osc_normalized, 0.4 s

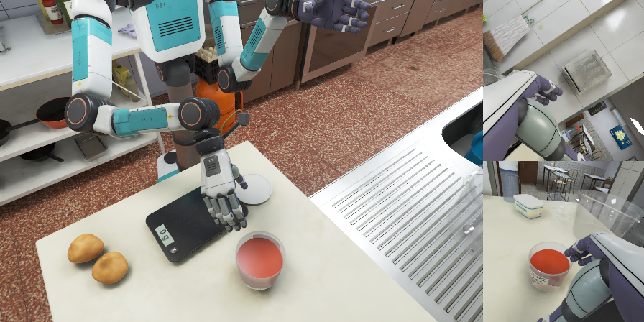R 657 -153 135, 33 31 -89, 78 -62 8, 93, tips 15 -10 122, 21 103 119, 4 105 122, -12 106 119, -28 101 98. L 558 152 458, 75 -64 17, -64 -76 -1, 93, tips 15 10 122, 21 -103 119, 4 -105 123, -13 -106 119, -28 -102 98. Camera 960 -369 672, -56 39 -73, 57 82 0

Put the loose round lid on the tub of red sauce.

[-0.071, 0.078, -0.022, 0.000, 0.001, 0.098, -1.00, -0.007, -0.048, -0.021, 0.000, 0.052, -0.025, 0.000, 0.051, -0.025, 0.000, 0.044, -0.019, 0.000, 0.043, -0.036, -0.002, 0.002, 0.000, 0.000, 0.000, 0.001, -1.00, 0.000, 0.000, 0.000, 0.000, 0.000, 0.000, 0.000, 0.000, 0.000, 0.000, 0.000, 0.000, 0.000, 0.000, 0.000]
